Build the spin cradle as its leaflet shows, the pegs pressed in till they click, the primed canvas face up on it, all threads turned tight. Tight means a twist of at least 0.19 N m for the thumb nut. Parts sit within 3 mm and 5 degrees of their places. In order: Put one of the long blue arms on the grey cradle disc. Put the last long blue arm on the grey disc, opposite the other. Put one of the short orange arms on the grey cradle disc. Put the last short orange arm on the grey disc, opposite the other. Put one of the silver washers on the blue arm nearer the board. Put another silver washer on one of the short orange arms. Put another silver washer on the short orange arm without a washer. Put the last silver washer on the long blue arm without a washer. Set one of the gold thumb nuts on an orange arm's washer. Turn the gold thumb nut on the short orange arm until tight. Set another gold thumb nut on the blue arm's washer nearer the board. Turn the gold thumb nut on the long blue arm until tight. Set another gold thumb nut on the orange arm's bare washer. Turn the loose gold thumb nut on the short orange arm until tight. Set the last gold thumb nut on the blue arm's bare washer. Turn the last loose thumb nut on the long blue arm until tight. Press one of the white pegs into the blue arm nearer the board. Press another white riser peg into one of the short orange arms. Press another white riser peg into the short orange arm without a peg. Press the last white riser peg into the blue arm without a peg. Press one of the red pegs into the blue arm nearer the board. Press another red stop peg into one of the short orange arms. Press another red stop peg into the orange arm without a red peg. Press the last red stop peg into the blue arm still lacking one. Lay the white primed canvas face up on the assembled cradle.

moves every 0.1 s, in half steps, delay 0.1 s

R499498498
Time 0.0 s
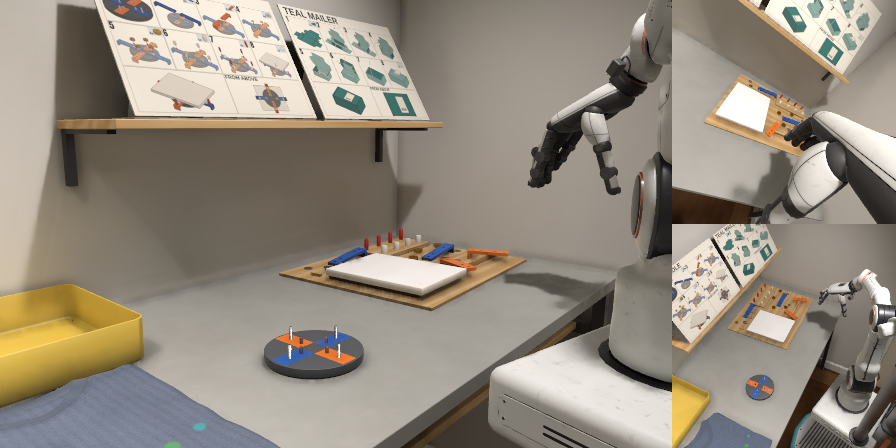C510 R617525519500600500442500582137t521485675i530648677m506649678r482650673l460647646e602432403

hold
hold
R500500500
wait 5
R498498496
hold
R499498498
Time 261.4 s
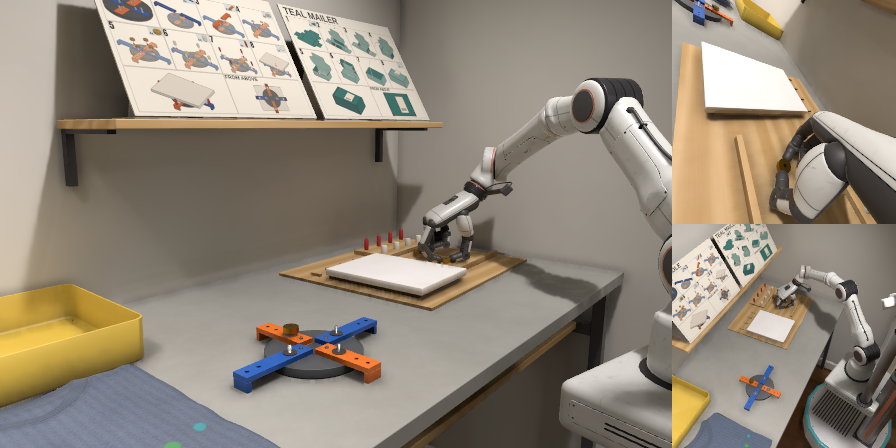C510 R571587597500600500400500491007t525545654i525585655m509561593r486559582l469558575e627490510

hold
Rm500502499r499502499
hold
R501500497
R501488497
R500474496502502499500
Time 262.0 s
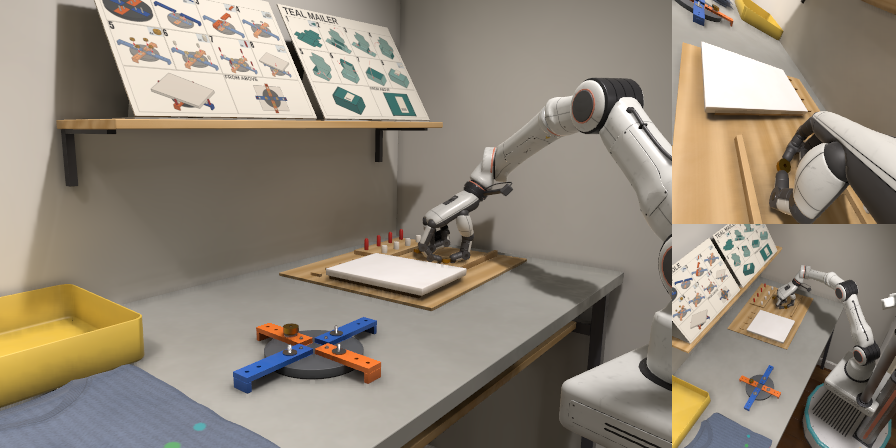C510 R571586597500600500400500490008t525545654i525585656m509564589r485561580l469559573e627490510

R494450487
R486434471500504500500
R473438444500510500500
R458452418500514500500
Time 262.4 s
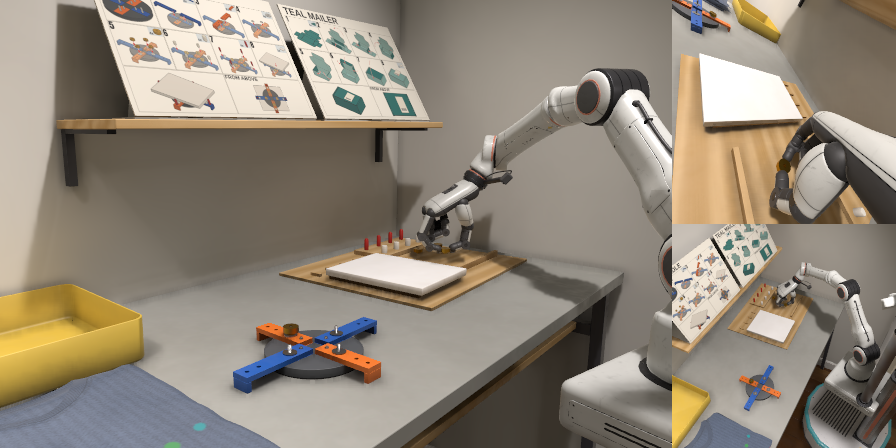C510 R569576593500600501400500494008t524546654i525585656m509564589r485561580l469559572e627482501

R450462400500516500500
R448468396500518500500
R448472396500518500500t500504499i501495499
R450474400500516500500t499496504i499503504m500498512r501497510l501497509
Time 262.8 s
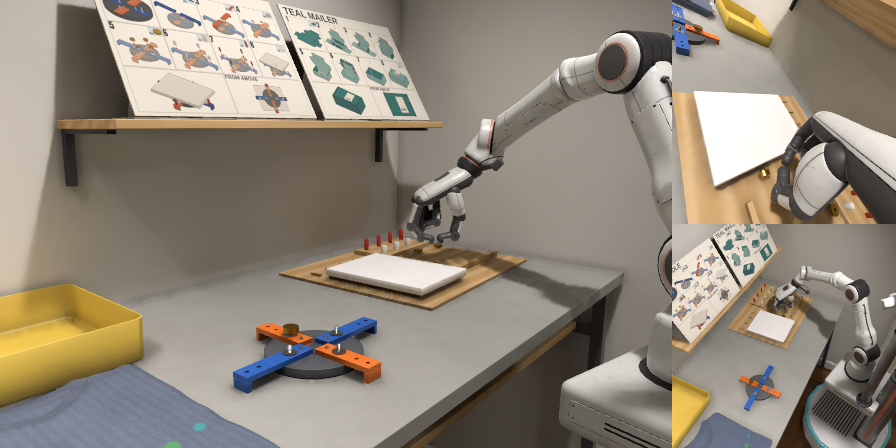C510 R557568571500600501400500507000t525553651i527578653m509564589r485561580l469559573e628469480

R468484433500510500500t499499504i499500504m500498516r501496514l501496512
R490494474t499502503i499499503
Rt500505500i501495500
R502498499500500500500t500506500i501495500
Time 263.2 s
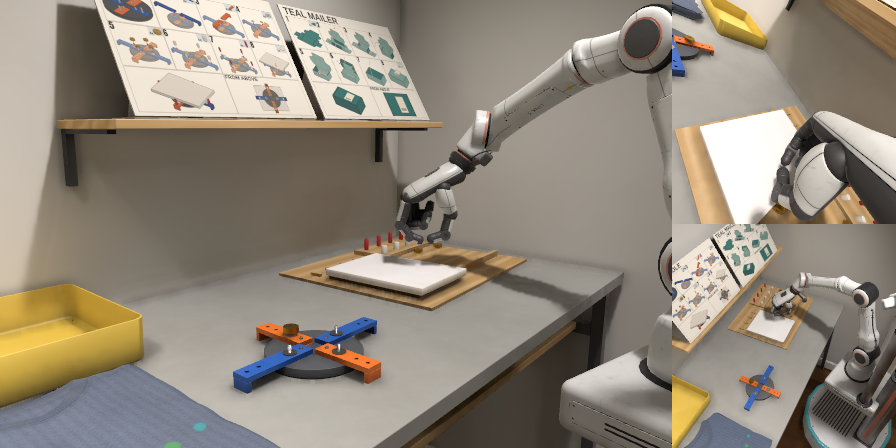C510 R551565560500600502401500513000t524553655i526579657m509562604r486557593l469555584e629466473

Rt500496500i499506500
Rt500489500i498513499
Rt500483501i498517499
hold
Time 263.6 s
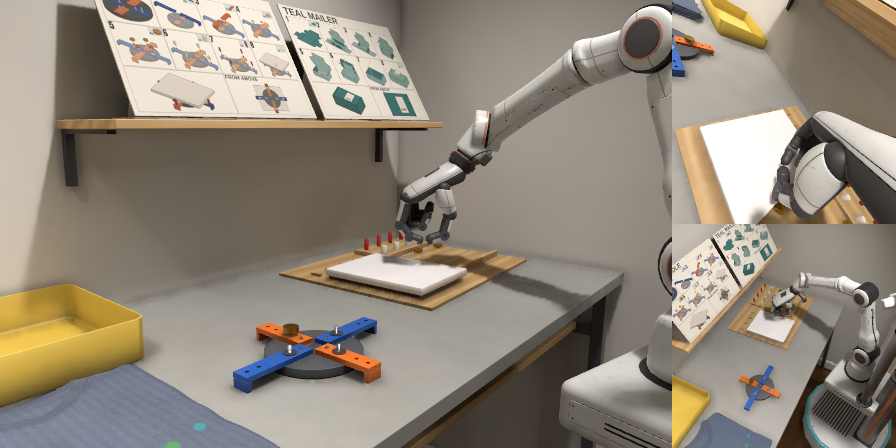C510 R551565560501600502401500514000t524551655i526582657m509562605r486557594l470555584e629466473

Rt499494500
hold
Rt500500499
hold
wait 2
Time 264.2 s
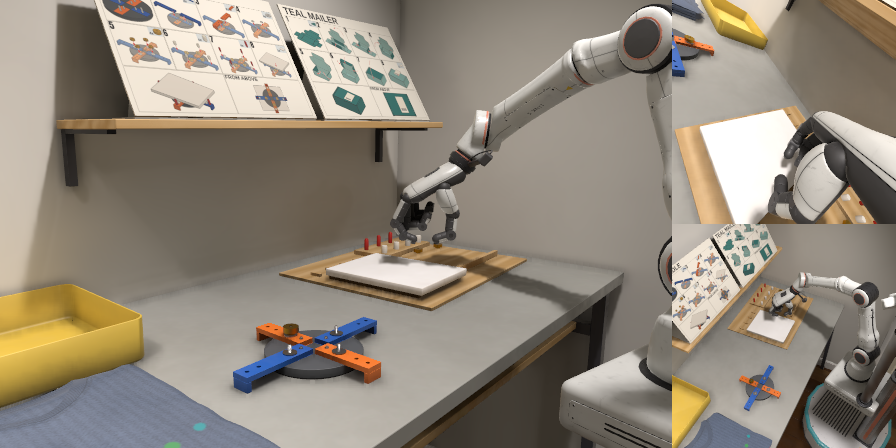C510 R551565560501600502401500513018t524539655i525594656m509562605r486557594l470555584e629466473

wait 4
R503500501
R504500500
hold
hold
hold
R506490508
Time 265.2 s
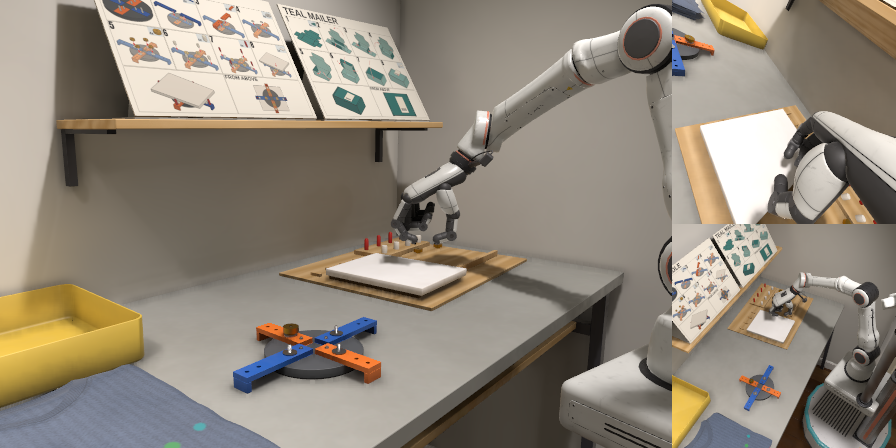C510 R552566560501600502401500513018t524539655i525594656m509562605r486557594l470555584e629466473

R515482522
R528478544
R541478567
R553484588
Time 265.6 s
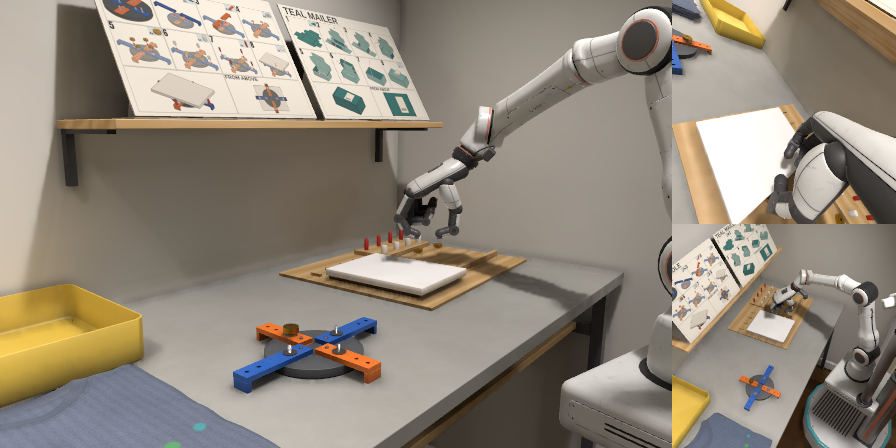C510 R555563565501600502401500513018t524539655i525594656m509562605r486557594l470555584e629467475

R561492599
R557504597
R547512580
R534514557
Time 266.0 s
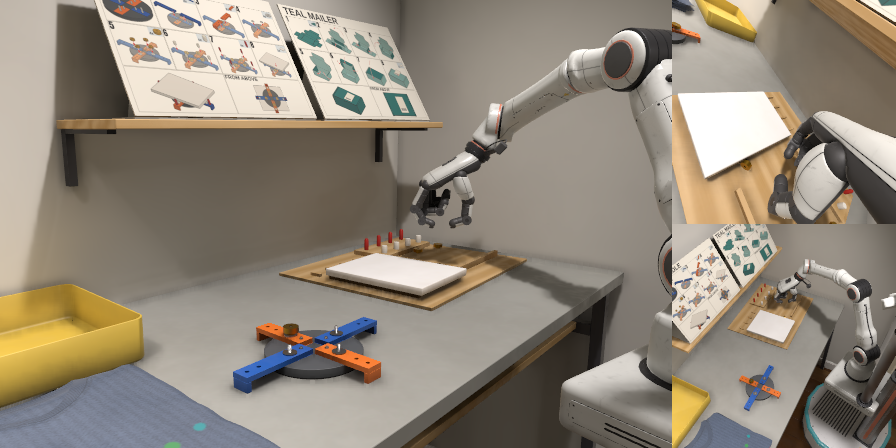C510 R567561586500600501401500513018t524539655i525594656m509562605r486557594l470555584e629473489

R524508535
R511502515
hold
R499498498
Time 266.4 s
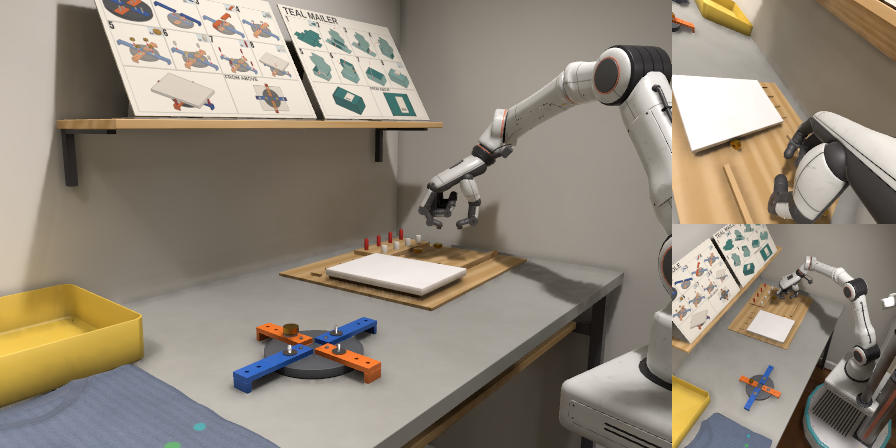C510 R573563595500600501401500513018t524539655i525594656m509562605r486557594l470555584e630477497

hold
hold
hold
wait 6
R494502483500510500500t500501500
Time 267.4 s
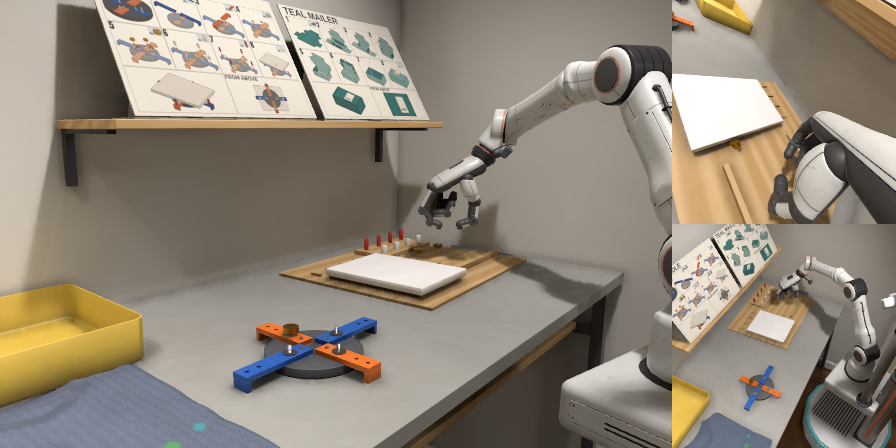C510 R573563595501600502401500513018t524539655i525594656m509562605r486557594l470555584e630477496

R486508467500524500500t501507498i501494498m500500498r500500498l501501499
R480516450500538500500t500502500i500498500m500499500r499500500l501500500
R475526434499548503500t500505498i500495498m500500499r500500499l500500499
R473536429501552502500t501513495i502487495m500500496r500501497l500501497
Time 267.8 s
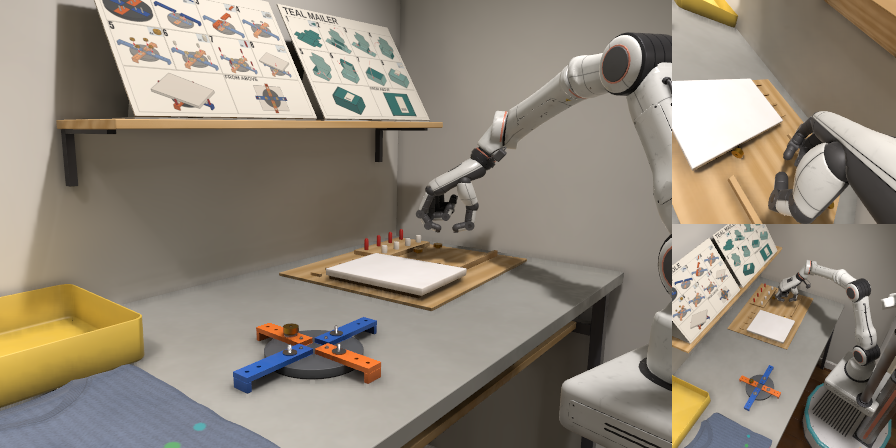C510 R569567587500600500406500535012t525543654i525591656m509562604r486557593l470555584e630470483

R476542436500548500500t500499500i500499500m500500501r500500501l500500501
R483538455500532500500t500495503i499505503
R492530475500516500500
R497516490
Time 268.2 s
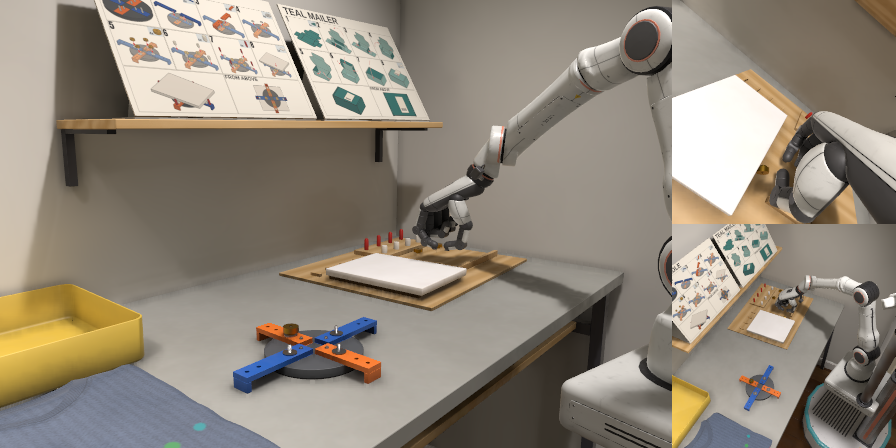C510 R564574576500600500420500560008t525546653i525588655m509562605r486557593l470555584e630466474

hold
R502498499502500499500
hold
hold
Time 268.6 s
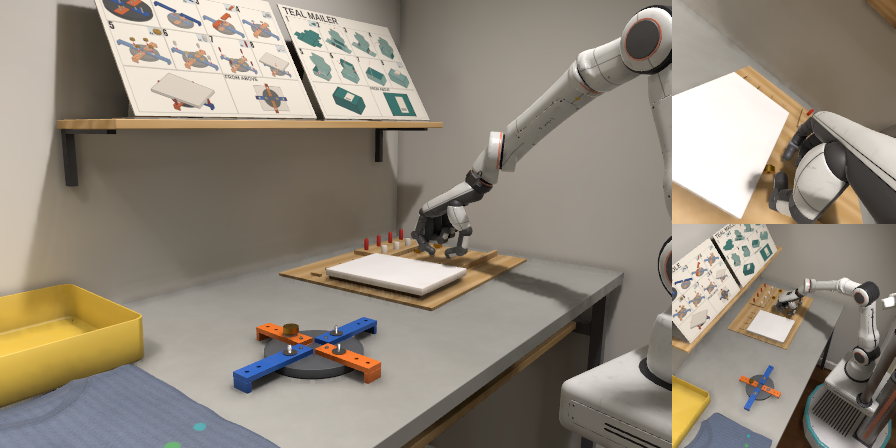C510 R564577575500600500422500562012t525543655i525591656m509562605r486557594l469555585e630466473

hold
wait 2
R496508491
R491520486
R492526488
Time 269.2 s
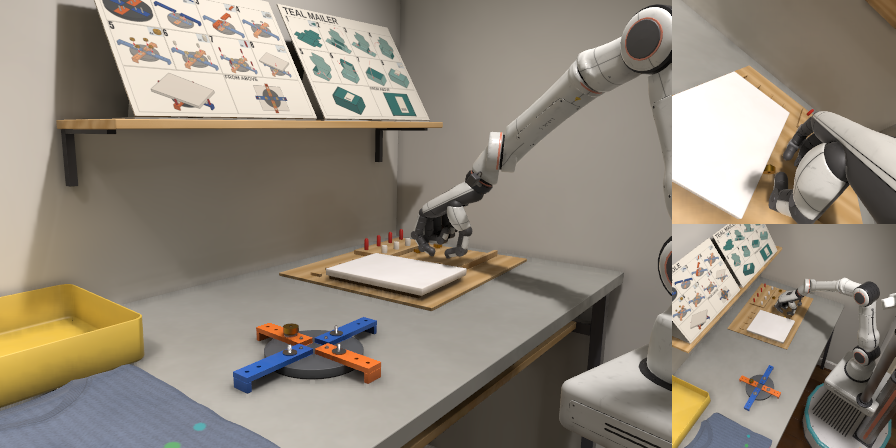C510 R563578574500600500422500562012t525543655i525591656m509562605r486557594l469555585e630466474

R497528493
R500526496
R501524497
R502512499
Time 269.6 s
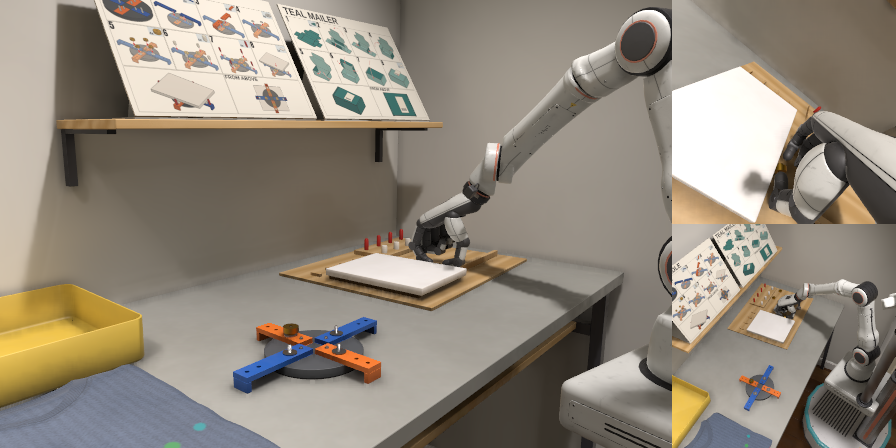C510 R562584573500600500422500562012t525543655i525591657m509562605r486557594l469555585e629467475

hold
hold
Rt500505500i500497500
R501500497498500501500t500508500i501495500
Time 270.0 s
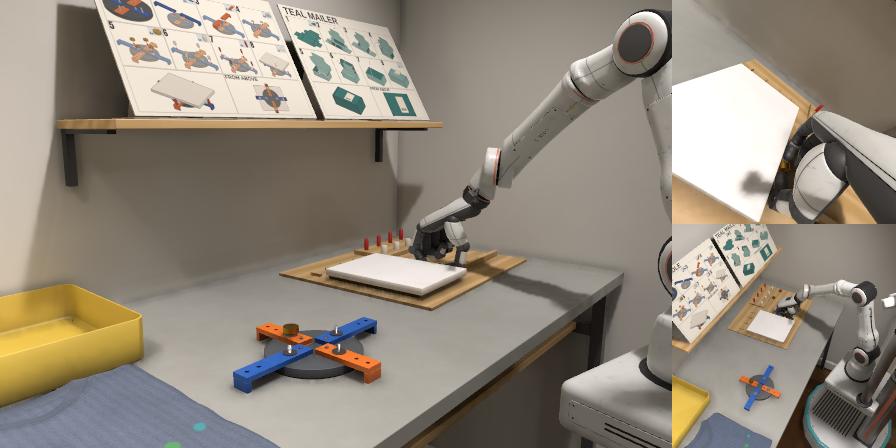C510 R562586573500600500422500562011t525544655i525590657m509562605r486557594l469555585e628467476

Rt500506500
Ri501495500
Ri500495500
Rt500502500i500495500
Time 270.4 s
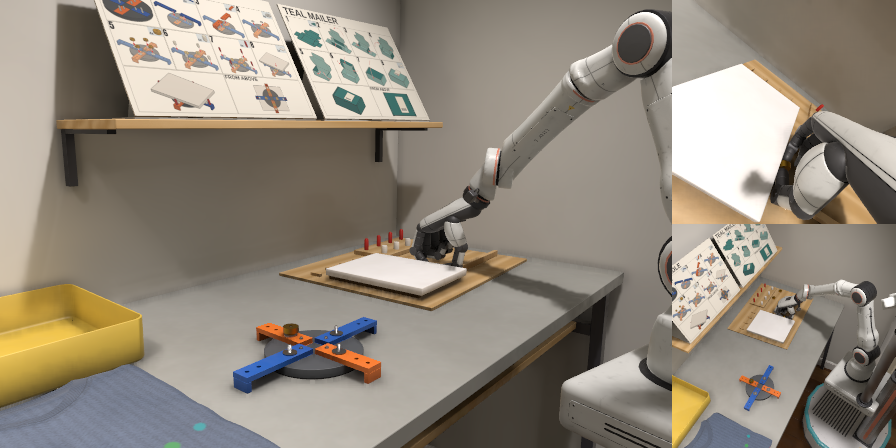C510 R562586572500600499422500562002t525550655i526584657m509562605r486557594l469555585e628467476

R502496499t500499499i500499499
R504492505t500502498i501497498m500500498r500501498l501500498
R507486510t500506496i501494496m500499495r500500496l501501496
R511484513t501507497i501493497r500500496
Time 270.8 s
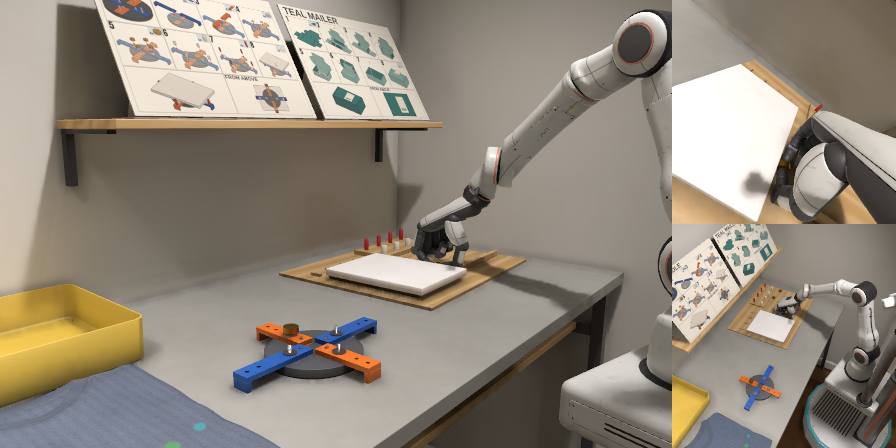C510 R563584574500600499422500562000t525551654i526581656m509561603r486557592l470556583e629467476

R512486512t501508497i501493497m500500495r500500496l501501496
R508490507m500500495r500500496l501501496
Rm500500496r500501496
R502498499i501493497m500500496r500501496l500501497
